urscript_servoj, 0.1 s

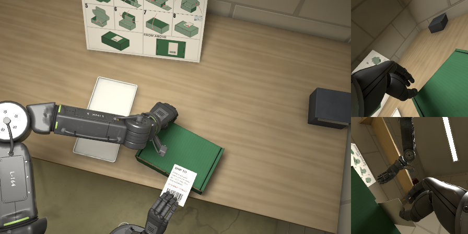R joints -17 15 -62 119 -122 -68 77, 325 -25 942, 94 -28 -19, 24 17 95, 23, tips 13 15 104, 18 51 105, 3 50 105, -11 48 103, -23 54 92. L joints 108 33 -114 114 55 -54 77, 531 46 986, 8 -3 -100, -94 33 -9, 14, tips 13 -25 105, 18 -51 105, 3 -51 105, -11 -51 102, -23 -52 92. Torso joints 710. Base. Camera 218 -82 2043, 30 10 -95, 33 -94 0
servoj([-0.2945, 0.2581, -1.0765, 2.0744, -2.1277, -1.1804, 1.3470]) # right
rq_move(181) # right
set_thumb([0.013, 0.015, 0.104]) # right
set_index([0.018, 0.051, 0.105]) # right
set_middle([0.003, 0.050, 0.105]) # right
set_ring([-0.011, 0.048, 0.103]) # right
set_little([-0.023, 0.054, 0.092]) # right
servoj([1.8775, 0.5827, -1.9834, 1.9813, 0.9611, -0.9480, 1.3476]) # left
rq_move(212) # left
set_thumb([0.013, -0.025, 0.105]) # left
set_index([0.018, -0.051, 0.105]) # left
set_middle([0.003, -0.051, 0.105]) # left
set_ring([-0.011, -0.051, 0.102]) # left
set_little([-0.023, -0.052, 0.092]) # left
set_torso([0.710])
set_base([0.000, 0.000, 0.0000])

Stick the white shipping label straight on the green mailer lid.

servoj([-0.2941, 0.2596, -1.0757, 2.0713, -2.1273, -1.1826, 1.3505]) # right
rq_move(191) # right
set_thumb([0.013, 0.014, 0.104]) # right
set_index([0.018, 0.047, 0.105]) # right
set_middle([0.003, 0.045, 0.105]) # right
set_ring([-0.011, 0.042, 0.102]) # right
set_little([-0.023, 0.048, 0.092]) # right
servoj([1.8767, 0.5827, -1.9830, 1.9807, 0.9585, -0.9472, 1.3490]) # left
rq_move(240) # left
set_thumb([0.013, -0.030, 0.105]) # left
set_index([0.018, -0.046, 0.105]) # left
set_middle([0.003, -0.046, 0.105]) # left
set_ring([-0.011, -0.046, 0.102]) # left
set_little([-0.023, -0.047, 0.092]) # left
